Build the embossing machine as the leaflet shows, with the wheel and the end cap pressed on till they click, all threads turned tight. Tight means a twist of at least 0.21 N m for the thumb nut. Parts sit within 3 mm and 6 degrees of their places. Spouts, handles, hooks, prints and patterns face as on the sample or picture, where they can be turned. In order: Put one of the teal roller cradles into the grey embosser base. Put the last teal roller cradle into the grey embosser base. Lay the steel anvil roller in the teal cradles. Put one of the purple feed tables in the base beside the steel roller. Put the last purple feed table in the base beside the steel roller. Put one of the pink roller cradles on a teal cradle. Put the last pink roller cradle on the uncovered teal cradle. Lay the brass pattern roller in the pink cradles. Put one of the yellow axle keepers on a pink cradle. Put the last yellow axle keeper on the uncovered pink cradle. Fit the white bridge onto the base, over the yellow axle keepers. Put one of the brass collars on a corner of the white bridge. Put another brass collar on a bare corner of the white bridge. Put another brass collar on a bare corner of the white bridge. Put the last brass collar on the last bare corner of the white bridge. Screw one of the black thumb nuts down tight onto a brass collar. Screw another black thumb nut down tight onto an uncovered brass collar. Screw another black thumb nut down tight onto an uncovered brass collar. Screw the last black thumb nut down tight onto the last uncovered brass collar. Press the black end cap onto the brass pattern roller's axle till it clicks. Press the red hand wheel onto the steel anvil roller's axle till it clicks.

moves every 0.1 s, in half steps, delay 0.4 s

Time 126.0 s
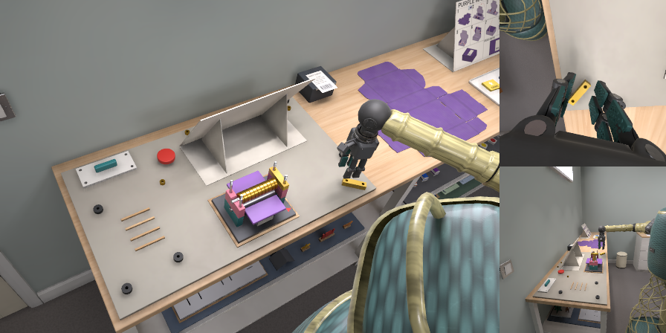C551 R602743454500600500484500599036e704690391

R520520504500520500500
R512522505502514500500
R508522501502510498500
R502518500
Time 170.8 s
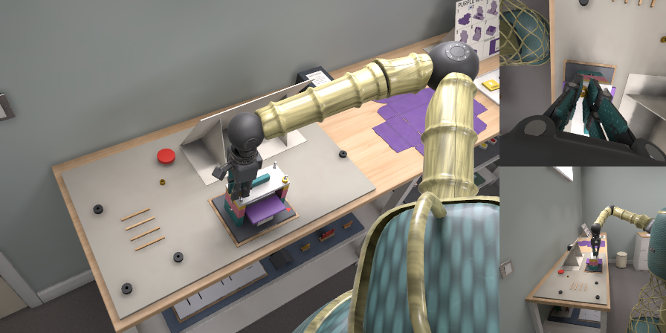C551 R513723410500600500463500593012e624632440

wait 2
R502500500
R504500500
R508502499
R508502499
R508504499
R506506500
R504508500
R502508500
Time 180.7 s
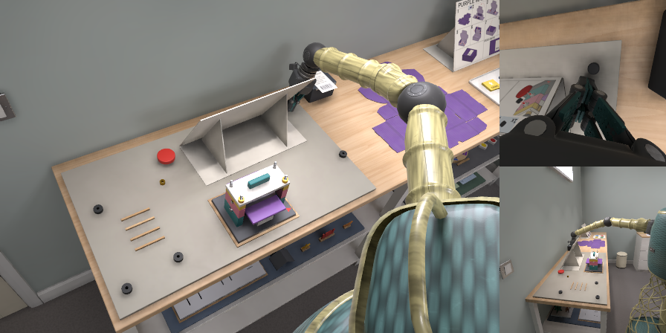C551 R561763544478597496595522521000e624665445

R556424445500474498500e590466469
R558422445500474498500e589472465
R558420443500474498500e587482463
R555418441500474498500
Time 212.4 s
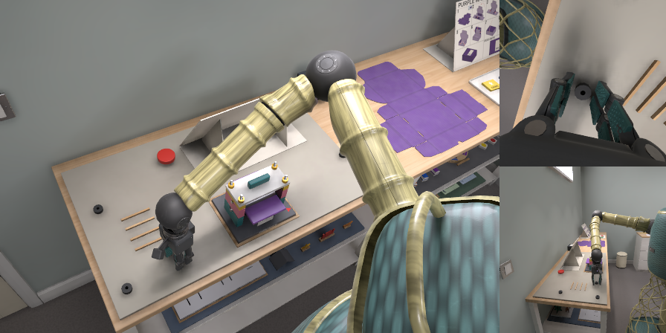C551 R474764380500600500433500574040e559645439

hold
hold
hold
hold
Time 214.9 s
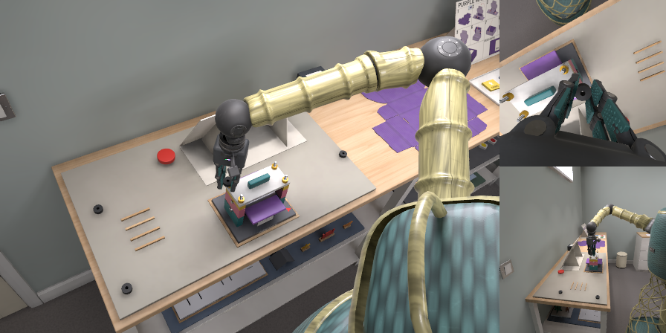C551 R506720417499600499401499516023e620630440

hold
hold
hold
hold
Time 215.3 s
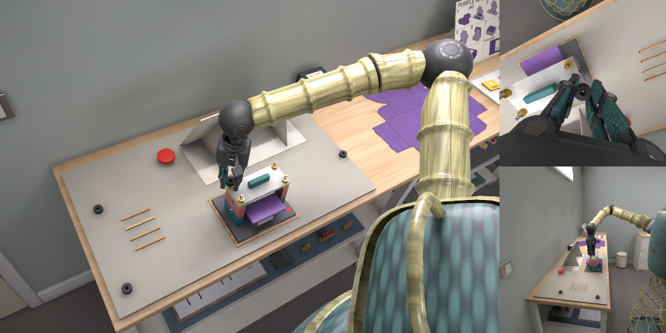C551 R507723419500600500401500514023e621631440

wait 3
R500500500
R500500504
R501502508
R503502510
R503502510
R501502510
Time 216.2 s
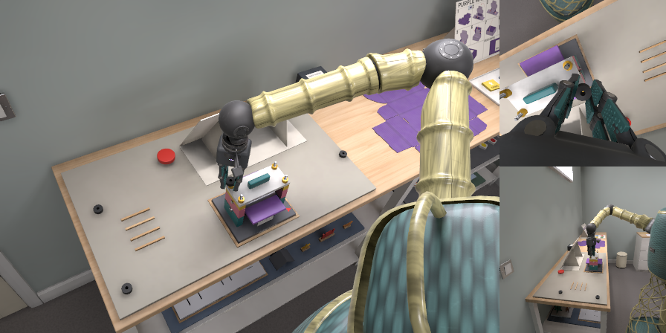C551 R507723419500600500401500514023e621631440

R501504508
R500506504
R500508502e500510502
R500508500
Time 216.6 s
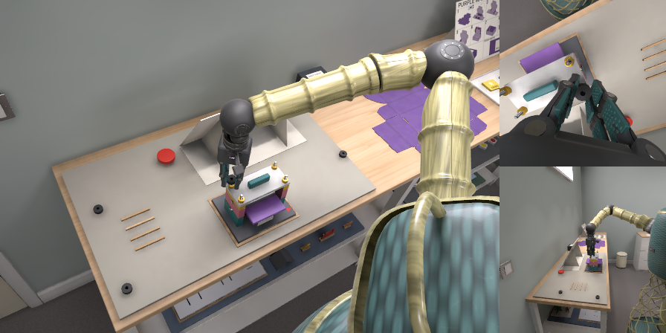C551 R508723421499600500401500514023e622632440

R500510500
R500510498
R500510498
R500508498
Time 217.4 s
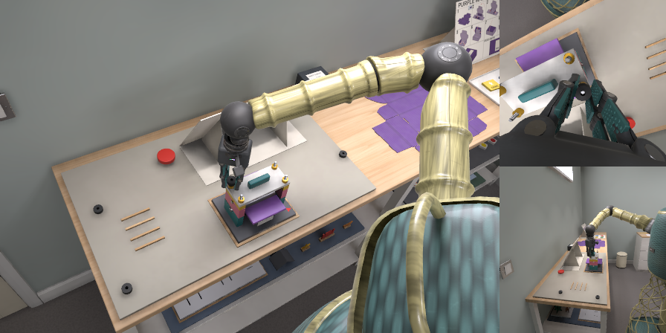C551 R508727422500600500401500514023e622634441

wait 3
R500500498500512498500
R500500498500530498500
R500500498500562498500e496492498
R500500498500588498500
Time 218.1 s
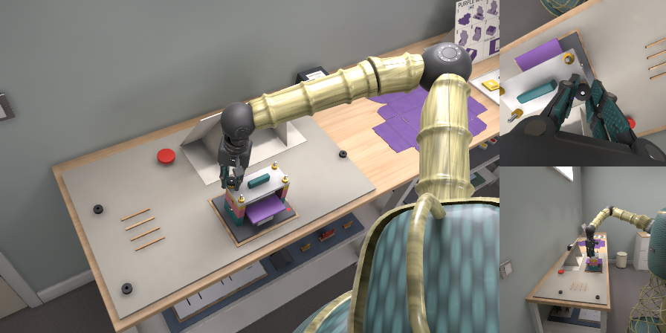C551 R508727422499600500401499514023e622634441

R500500498500600498500e494488499
R500500498500602498500
R500500500498604498500e496490498
R500500500498604500500
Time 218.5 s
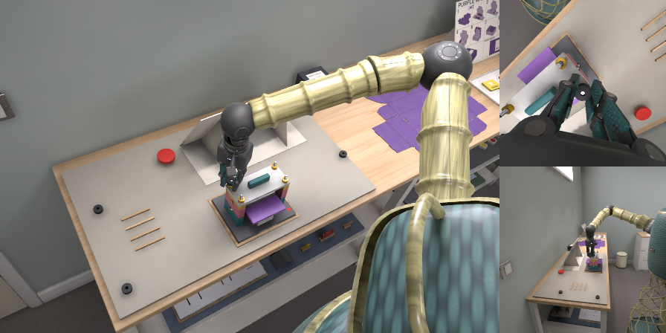C551 R508727422499600500412499547023e621633440

R500500500498604498500e494486497
R500500500498602498500e494488497
R500500500500602500500
R500500500500604500500e496486496
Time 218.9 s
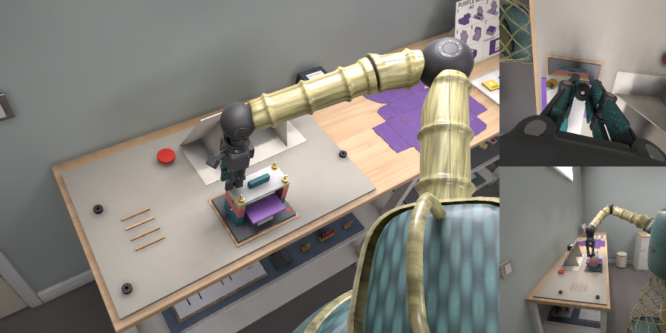C551 R508727422499600500470500595023e620630440

R500500500500604500500
R500500500500604500500e496486496
R500500500500604500500
R500500500500602500500e496484494
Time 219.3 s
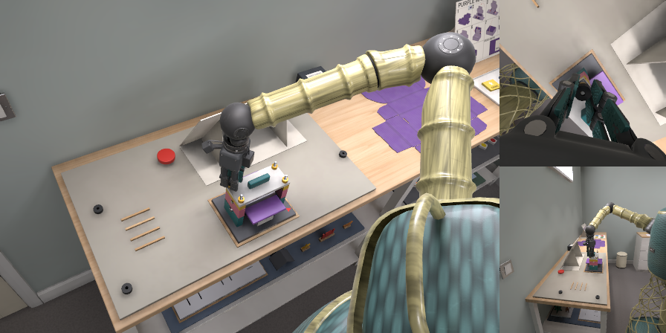C551 R508727422500600500545500589023e619626439

R500500500500602500500e496486494
R500500500500604500500
R500500500500604500500e491478493
R500500500500600500500e496484494
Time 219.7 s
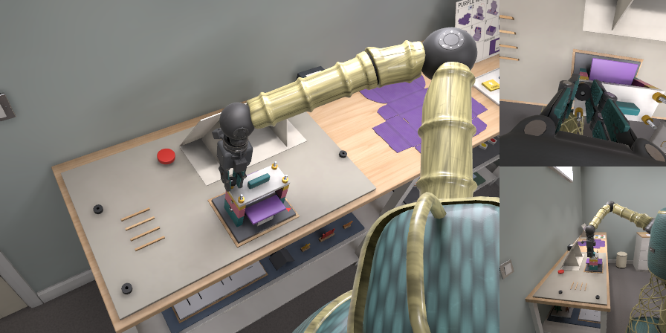C551 R508727422500600500595500530023e617623438

R500500500500592500500e496484494
R500500500502578500500
R500500500502546500500e496490496
hold
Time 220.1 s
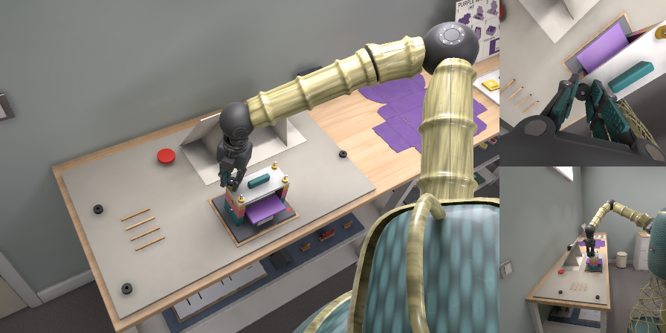C551 R508728422500600500589500455023e616619436

R500500500500502500500
hold
hold
R500500500502486500511
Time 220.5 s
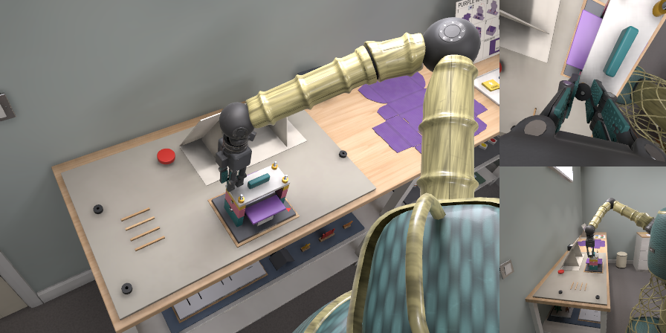C551 R508728422500600500559499420023e614616435

R500500500502468500500
R500498498500438500500e508514505
R500498498500412500500
R500500500500400500500e511524509
R498500500500398500500
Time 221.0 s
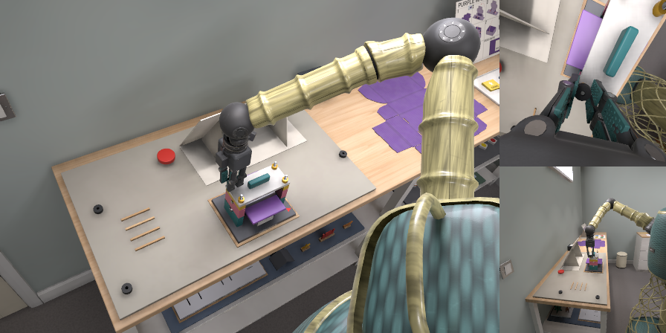C551 R508728422500600500562500422028e614616435

R498500498500396500500e509522507
R500500498500396500500
R500500498500398500500e511522507
R500500500500398500500
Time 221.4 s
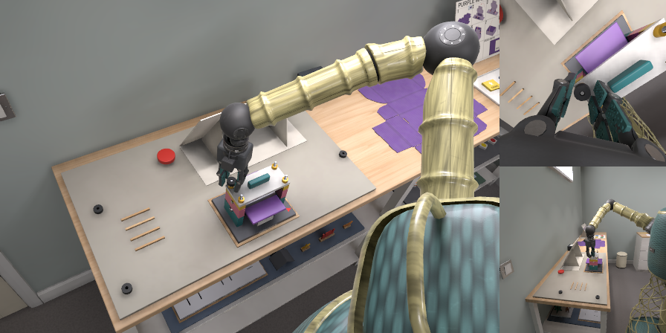C551 R508727422500600500595500470034e616619437

R500500500500398500500e506518505
R498498500500396500500
R500500498500396500500e504514504
R500500498500398500500e506520505
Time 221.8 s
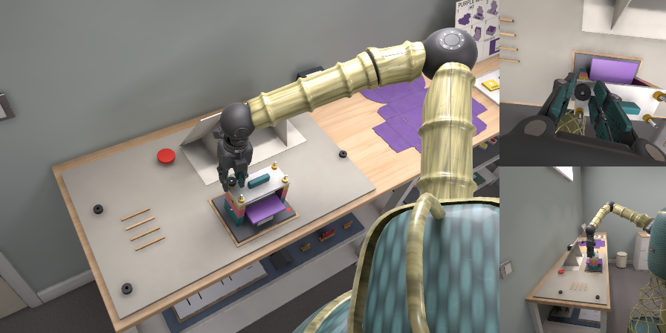C551 R508727422500600500589500546034e618624438

R500500498500398500500
R498500500500396500500e502514504
R498500498500396500500
R500500498500398500500e504514504
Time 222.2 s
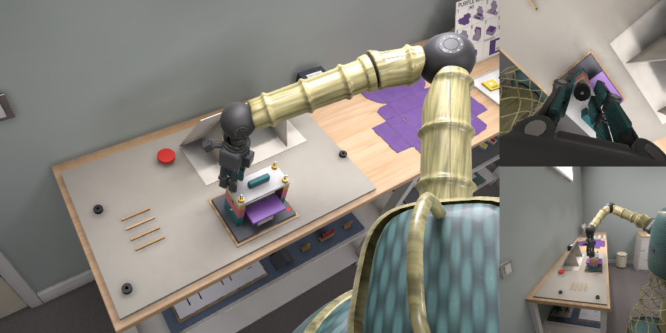C551 R508727422499600500530500595034e619627439

R500498498500398500500
R500500500500398500500e504514504
R500500500500396500500
R500500498500396500500e504514504
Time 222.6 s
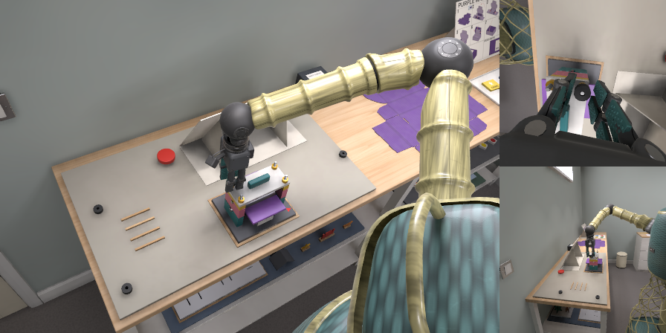C551 R508728422500600499454500589034e620630440

R500498498500398500500
R500500498500398500500e504512504
R498500500500398500500
R500500500500396500500e506514503
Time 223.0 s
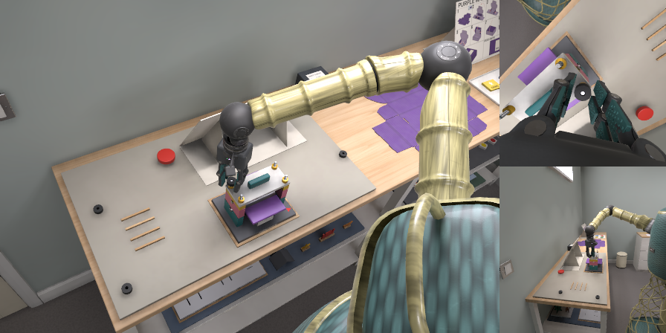C551 R508728422500600499405500531034e621633441

R500500498500396500500
R500500498500400500500e502508502
R498498500500408500500
R500500500500422500500e504510502
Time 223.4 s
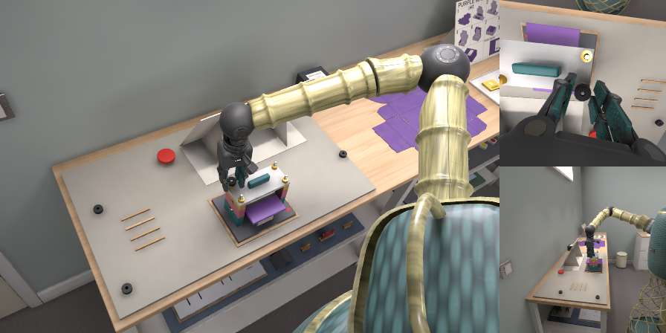C551 R508727422500600500411500455034e621635441

R500500498500454500500
hold
hold
hold
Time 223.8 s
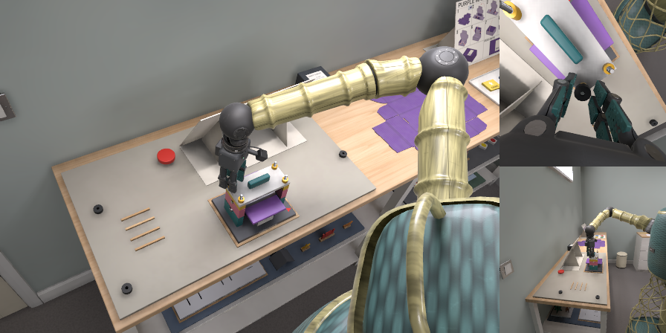C551 R508727422500600500466500406034e622637442

R500500500500514500480
R500500500500532500500
R500498500500560500500e502498500
R498498498500588500500
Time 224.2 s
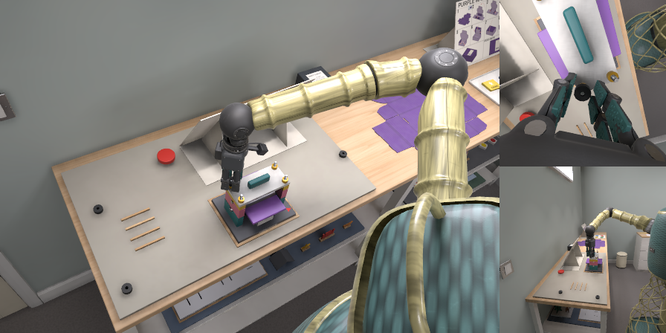C551 R508728422500600500486500401034e622638442

R498500498500600500500e496492498
R500500498500602500500
R500500498500604500500e500490498
R500500498500604500500
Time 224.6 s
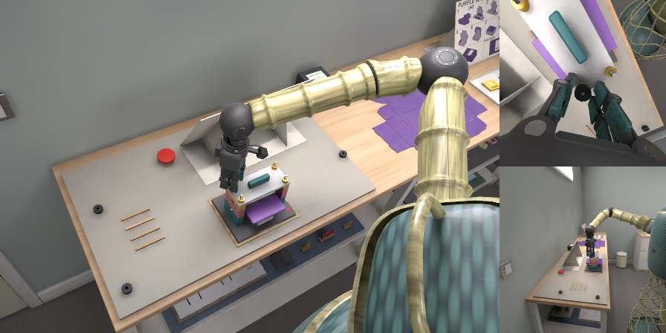C551 R508727422500600500461500408034e622637442

R500500498500602500500e498492498
R500500498500602500500
R500500498500604500500e500494498
R500500498500604500500
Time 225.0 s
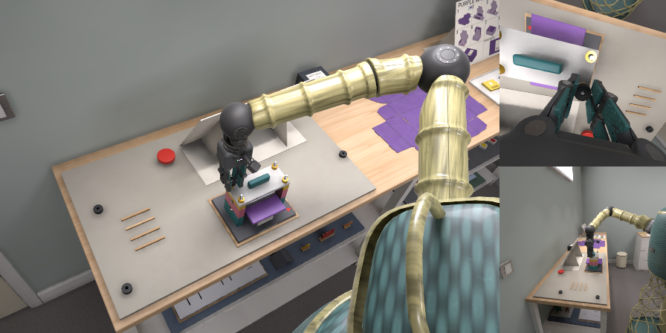C551 R508728422500600499408500461024e621635441

R500500498500602500500e496488496
R500500498500602500500
R500500498500604500500e494488497
R500500498500604498500e496492498
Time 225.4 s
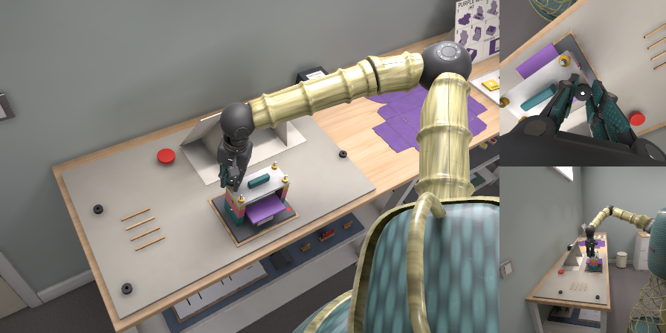C551 R508728422500600500407500538024e621633441

R500500500500602500500
R500500500500602500500e496486496
R500500500500604500500
R500500500500604500500e494486497
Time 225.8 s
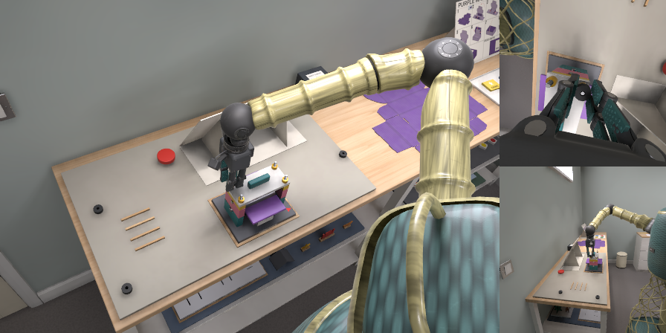C551 R508728422499600500461500592024e620630440

R500500500500604500500
R500500500500604500500e496488496
R500500500500602500500
R500500500500602500500e494484495
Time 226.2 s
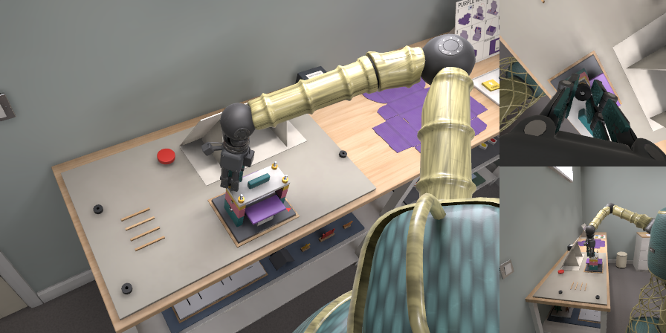C551 R508728422499600500537500593024e619627439

R500500500500604500500
R500500500500604500500e494484495
R500500500500602500500
R500500500500600500500e489480493
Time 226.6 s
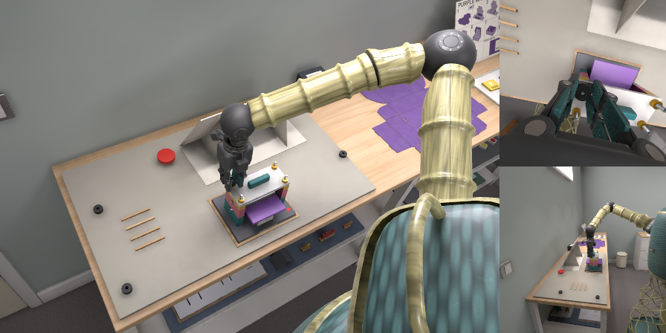C551 R508728422500600500592500540024e618623438

R500500500500592500500
R500500500500578500500e496486494
R500500500500546500500
hold
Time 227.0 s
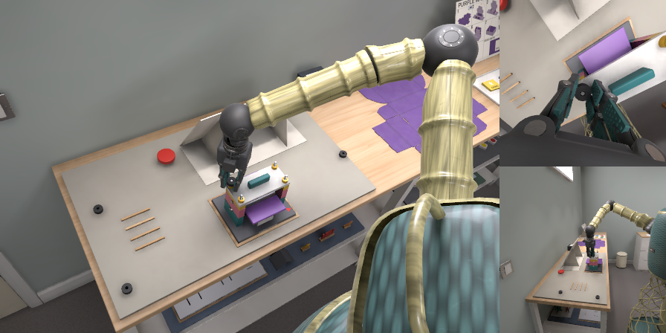C551 R508728422500600500593500463024e616619437

R500500500500502500500
hold
R500500500500498500510
R500500500500486500500
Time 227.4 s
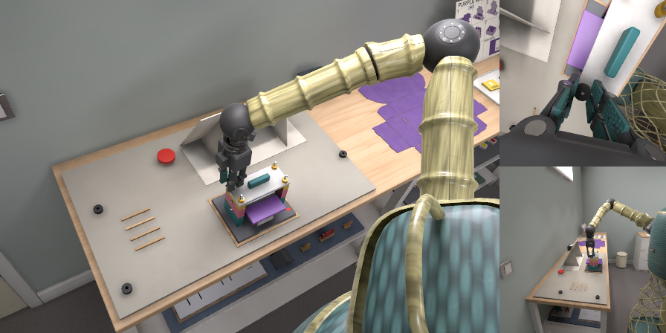C551 R508728422500600500560500420024e615616435

R500498500500470500500
R500498498500440500500e509516507
R498500498500412500500
R500500498500400500500e509522507
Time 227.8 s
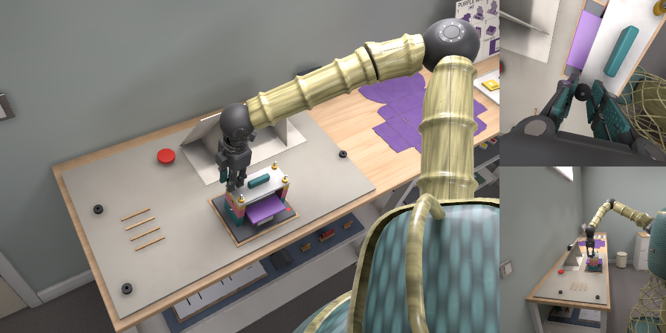C551 R508728422500600500561500421033e614616435

R500500500500396500500
R500500498500396500500e511522507
R498500498500398500500
R498500500500398500500e507520507
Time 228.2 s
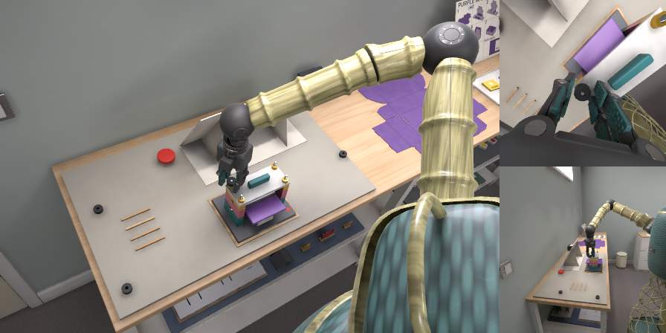C551 R508728422500600500592500461034e615619436

R500500500500396500500
R500500498500396500500e508518505
R500498498500398500500
R500500498500398500500e506518505
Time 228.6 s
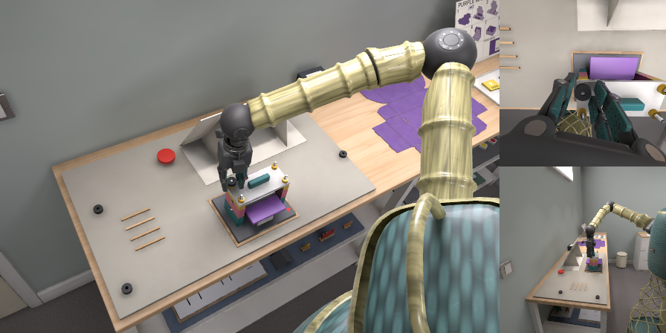C551 R508728422500600500593500537034e617623438

R498500500500398500500
R500500500500396500500e504516504
R500498498500396500500
R500500498500398500500e504516504
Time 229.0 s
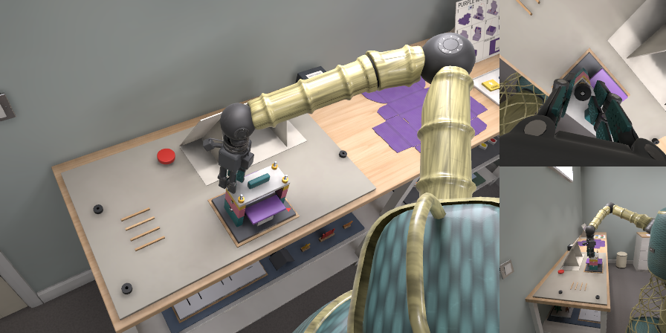C551 R508728422500600500539500592034e619627439

R500500500500398500500
R500500500500398500500e504514504
R498498498500396500500
R500500498500396500500e502514504
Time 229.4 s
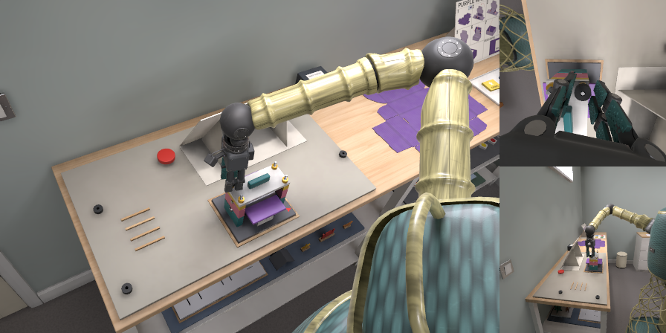C551 R508728422500600500463500593034e620630440

R500500498500398500500
R500500500500398500500e504512504
R500500500500396500500
R500500498500396500500e502510502
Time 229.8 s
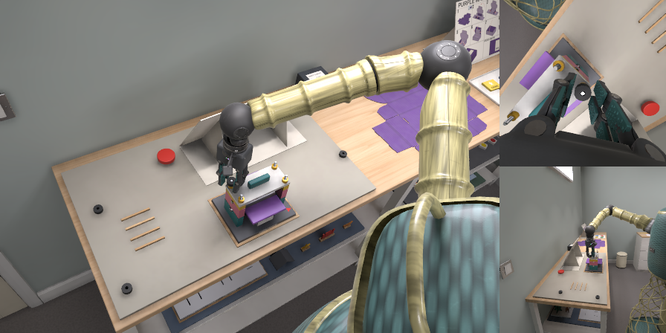C551 R508728422500600499408500540034e621632441

R498500498500398500500
R498500498500398500500e504514504
R500498500500400500500
R502500500500408500500e506510501
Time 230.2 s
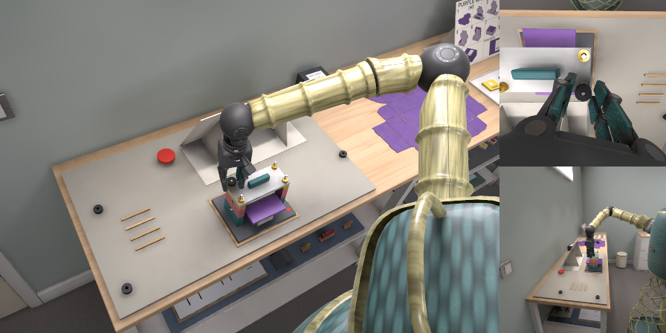C551 R508728423500600500407500463034e621635441

R500500498500422500500
R498500498500454500500
hold
hold
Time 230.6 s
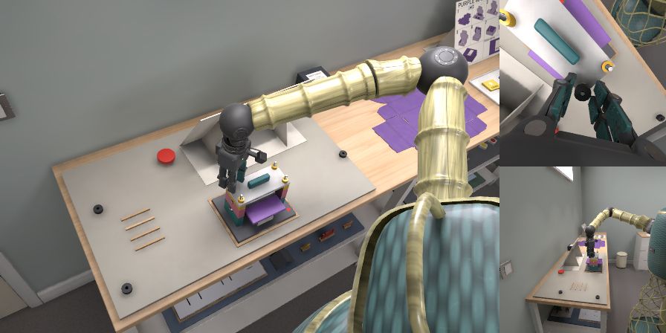C551 R508728422500600500458500409034e622637442

hold
R500500500500514500479
R500500500500532500500e500500500
R500498498500560500500
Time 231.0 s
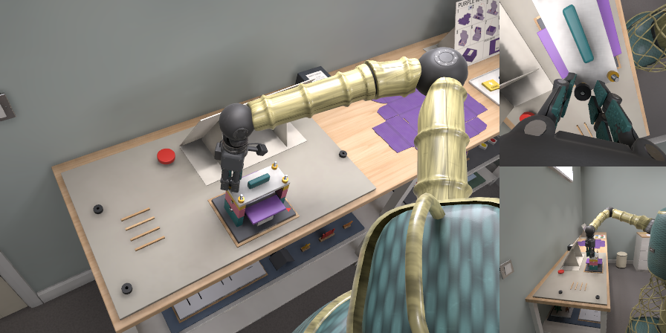C551 R508728422500600500485500401034e622638442

R500498498500588500500e502498500
R500498498500600500500
R500498498500602500500
R500498498500604500500e500490498
